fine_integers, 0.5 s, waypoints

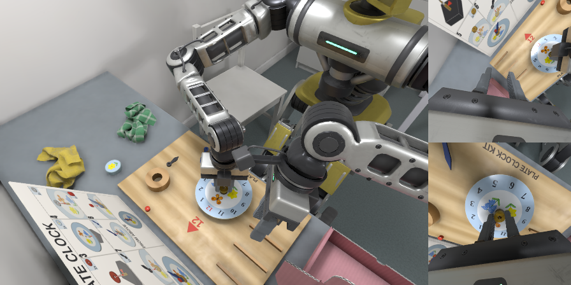R 426 -51 771, 0 0 -100, -68 74 0, 23. L 510 113 948, 35 -8 -93, -81 -52 -26, 35. Base. Camera 693 193 1387, -44 -46 -77, -72 70 -1
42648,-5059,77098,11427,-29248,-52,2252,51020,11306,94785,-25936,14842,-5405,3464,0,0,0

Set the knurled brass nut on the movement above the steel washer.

42632,-5044,76167,11432,-29253,-57,49,51016,11304,94784,-25936,14843,-5405,3464,-17,0,0
